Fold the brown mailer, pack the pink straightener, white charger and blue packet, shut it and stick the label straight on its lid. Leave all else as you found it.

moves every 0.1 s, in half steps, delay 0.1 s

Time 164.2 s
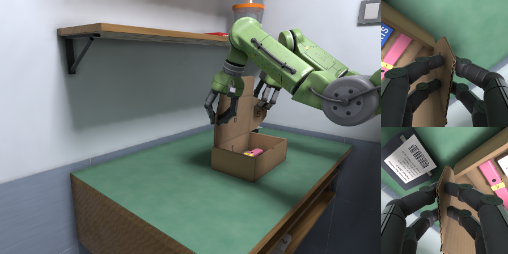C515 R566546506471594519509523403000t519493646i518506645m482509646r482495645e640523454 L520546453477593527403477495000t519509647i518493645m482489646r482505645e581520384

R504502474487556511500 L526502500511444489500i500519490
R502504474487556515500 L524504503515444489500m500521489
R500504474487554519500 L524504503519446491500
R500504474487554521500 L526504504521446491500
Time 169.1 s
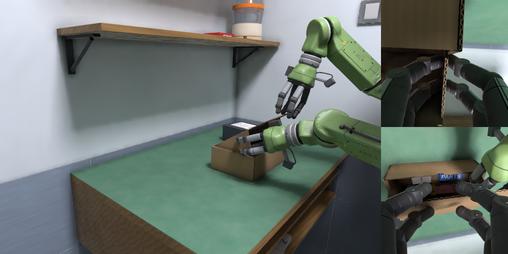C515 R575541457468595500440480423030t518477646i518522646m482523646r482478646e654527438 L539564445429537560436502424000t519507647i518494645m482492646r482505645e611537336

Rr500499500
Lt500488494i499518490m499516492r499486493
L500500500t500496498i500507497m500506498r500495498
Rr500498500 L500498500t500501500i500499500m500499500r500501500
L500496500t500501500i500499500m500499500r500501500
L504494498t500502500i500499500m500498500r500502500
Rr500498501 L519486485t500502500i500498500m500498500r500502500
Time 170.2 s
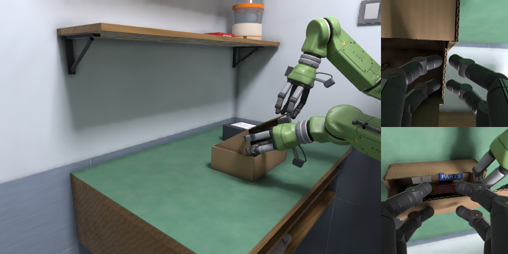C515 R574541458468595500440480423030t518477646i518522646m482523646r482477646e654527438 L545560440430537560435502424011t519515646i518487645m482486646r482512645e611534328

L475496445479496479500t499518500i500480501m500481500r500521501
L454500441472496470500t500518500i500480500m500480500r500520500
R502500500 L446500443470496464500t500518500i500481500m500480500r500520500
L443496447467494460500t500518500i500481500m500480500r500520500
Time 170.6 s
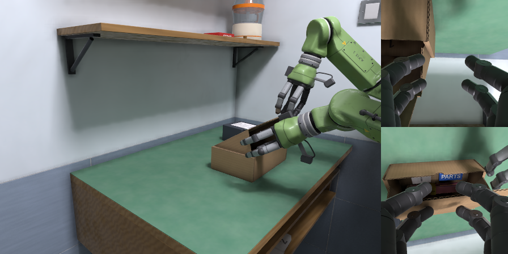C515 R574541457468595500440480423030t518477646i518522646m482523646r482477647e654527438 L540560427437558551438501422062t518539647i518461647m482461647r482538647e622532332

R502502500r500499500 L439496458467494460500t500518500i500481500m500481500r500520500
R504508498498500498500 L428498496472498464500t500519500i500481500m500481500r500519500
R508516494 L412500542476500471500t500519499i500481499m500481499r500519499
R508520494498500498500 L412492574481502477500t500513500i500485499m500485499r500515499
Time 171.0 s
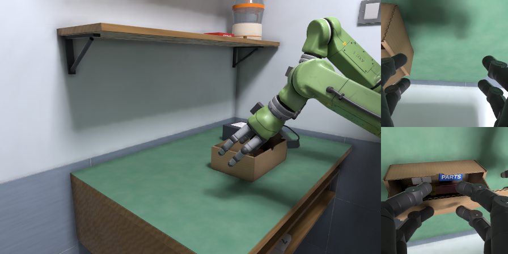C515 R575542457468595500440480423030t518477646i518522646m482523646r482477647e654527438 L529560421452580537440501420102t518559647i518441647m482441647r482559647e614535350

R508520494498500498500 L425484585483502479500
R510520493 L435476590485504481500t500502500
R512520493498500498500e516498495 L448474593487506483500t500502499e436478560
R512518493 L472484602491506489500t500502500
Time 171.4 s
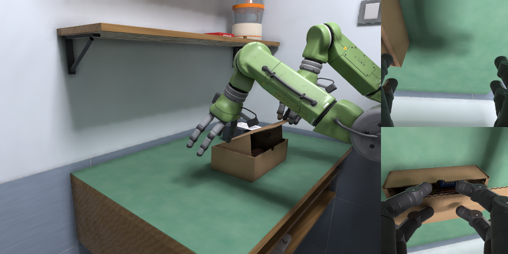C515 R576546456470595499439480423030t518477646i518522646m482523646r482477646e657529438 L512558438467591526438500422126t518572647i518426646m482426646r482574646e586532374

R511518491498500498500 L497496610491504491500
R511520491498500498500 L513502613494504492500
R510520493 L525508611496504494500
R510518493498500498500 L538514604493502490500
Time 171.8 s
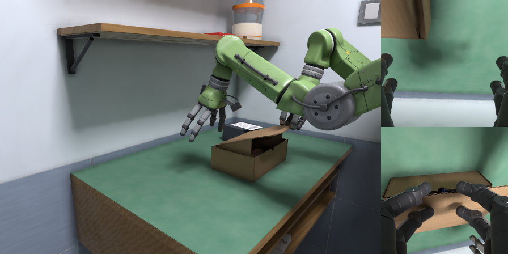C515 R578550455471596498439480423030t518477647i518522646m482523646r482477646e660530436 L509556460475594521435500424126t518574647i518426646m482426646r482574646e574523393

R510518493498500496500t500501500r500498501 L550524595489500487500
R512518493 L551546579483500479500
R510520493498500498500 L544566559478500473500
R509520491 L532576530480500473500
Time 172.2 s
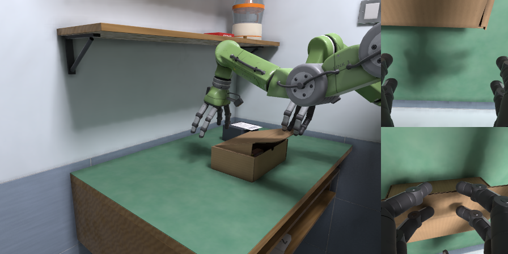C515 R580554453473596497439480424029t518477646i518522646m482523646r482477647e662531436 L518562480485598512435500424126t518574647i518426646m482426646r482574646e570513409

R507522492498500498500t500499500 L522574503485500479500
R507534492 L517552489491500489500
R507546492 L515524485
R509554491 L515512485
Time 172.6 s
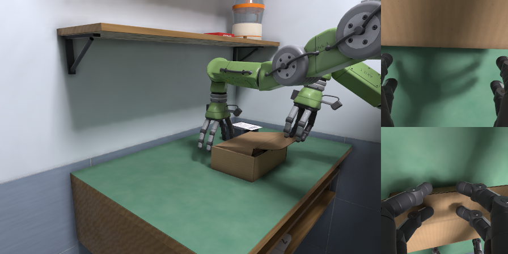C515 R581560452474596495438480424030t518477647i518522646m482523646r482477647e665533435 L524576484500600499435500424126t518574647i518426646m482426646r482574646e565505419

R508556494 L513510487
R504556498498500498500
R500556500496500496500
R498558500494500492500
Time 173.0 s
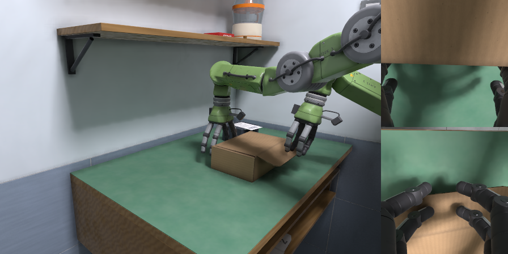C515 R583571451474596495438480424030t518477647i518522646m482523646r482478646e669536434 L526578482500600500435500424126t518574647i518426646m482426646r482574646e567508416

R496558500491500491500
R494550504r500494502 L500500498
R494540506
R492508506502500504500r500494502
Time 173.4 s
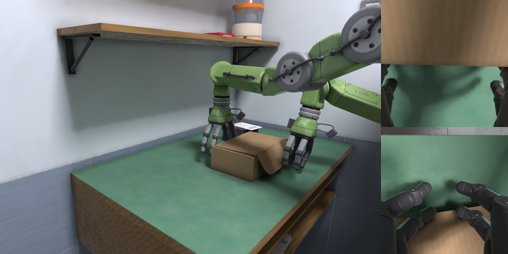C515 R582583451479597491437480425030t518477647i518522646m482523646r482479646e667537434 L526578482500600500435500424126t518574647i518426646m482426646r482574646e567508416

R492478506509500509500
R489460509511500513500m500500501
R489454509511500513500r500499500
R489454511509500511500
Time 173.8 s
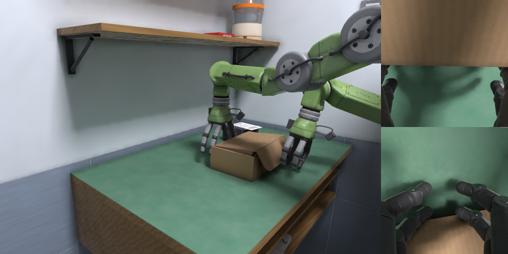C515 R581581453474597495438480424030t518477647i518522646m482523646r482475648e669537434 L525578482500600500435500424126t518574647i518426646m482426646r482574646e567508416

R489456511508500507500 Lt501500499
R487456511506500506500r500500499
R485458511504500506500r500501499
R483460513504500506500m500501500 Li500499501
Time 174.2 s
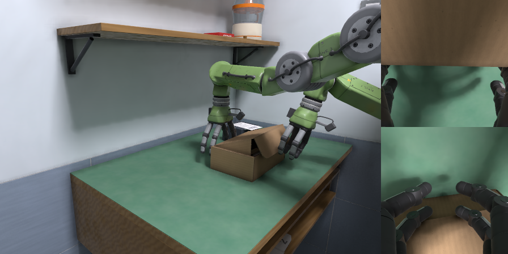C515 R578573455469595500440480423030t518477647i518522646m482522647r482475647e668536434 L526578482500600500435500424126t519573646i518426646m482426646r482574646e567508417

R481464515r500501500
R481476517502500504500
R479488517502500504500r500501500
R479494517m500501500r500501500 Lt500501500
